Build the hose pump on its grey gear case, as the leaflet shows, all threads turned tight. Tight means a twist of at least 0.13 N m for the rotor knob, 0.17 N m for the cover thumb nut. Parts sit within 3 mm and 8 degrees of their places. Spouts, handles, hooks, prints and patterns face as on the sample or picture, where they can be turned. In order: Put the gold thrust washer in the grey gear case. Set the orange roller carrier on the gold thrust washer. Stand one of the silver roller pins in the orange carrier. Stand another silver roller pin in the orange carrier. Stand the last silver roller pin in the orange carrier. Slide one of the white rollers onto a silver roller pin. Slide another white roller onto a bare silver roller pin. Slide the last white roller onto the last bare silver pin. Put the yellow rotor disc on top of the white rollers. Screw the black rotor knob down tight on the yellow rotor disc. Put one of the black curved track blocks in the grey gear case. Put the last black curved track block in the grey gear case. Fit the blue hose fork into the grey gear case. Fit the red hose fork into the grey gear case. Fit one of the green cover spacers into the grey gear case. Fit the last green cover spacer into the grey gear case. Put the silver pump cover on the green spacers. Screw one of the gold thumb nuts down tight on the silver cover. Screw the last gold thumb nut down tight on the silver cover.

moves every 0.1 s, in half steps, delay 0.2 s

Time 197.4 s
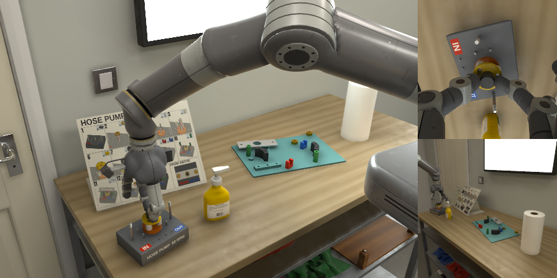C528 R462652446501600500463500593019t500478676i530596676m500520678r470596676e532534397

R500500500500604500500
R500500500500604500500
R500498500500604500500e498534469
R500498500500604500500
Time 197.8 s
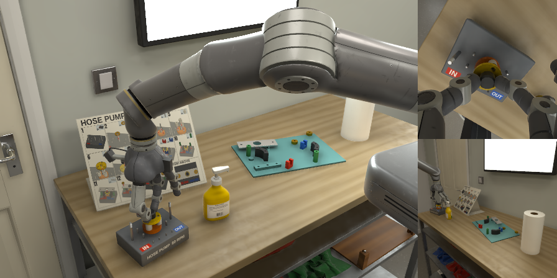C528 R462652446500600500541500591019t500478676i530595676m500520678r470596676e531540390

R500500500500604500500
R500500500500604500500e500538475
R500500500500604500500
R500500500500604500500
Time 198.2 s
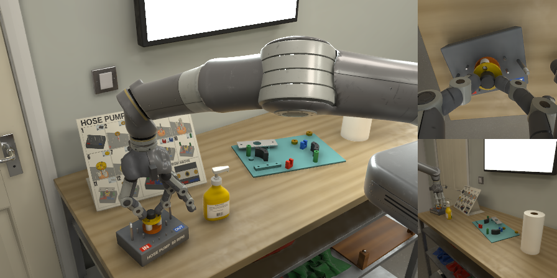C528 R462652446500600500594500534019t500478676i530595676m500520678r470596676e530548384

R500500500500604500500e499542482
R500500500500604500500
R500500500500604500500
R500498500500596500500e499540490
